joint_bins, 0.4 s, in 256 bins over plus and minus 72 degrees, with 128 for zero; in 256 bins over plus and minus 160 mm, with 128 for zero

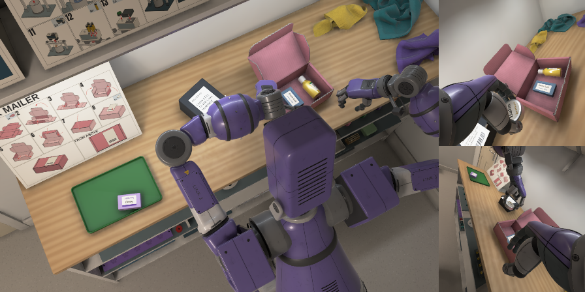R joints 126 112 -66 127 120 -77 -21, 320 -356 169, 0 0 -100, 76 65 0, 31, tips 15 24 124, 23 70 125, 6 70 125, -10 40 67. L joints 140 10 -88 107 72 -77 74, 458 -134 144, -1 0 -100, -89 46 1, 45, tips 15 -17 124, 24 -76 125, 6 -77 125, -10 -43 56. Torso joints 329. Base. Camera -16 302 1367, 32 -18 -93, -46 -89 1

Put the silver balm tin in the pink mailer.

128 128 128 128 128 128 128 82 128 128 128 128 128 128 128 128 128 128 128 128 132 92 122 88 130 106 165 79 128 128 128 128 128 128 128 128 128 128 128 128 128 128 128 128
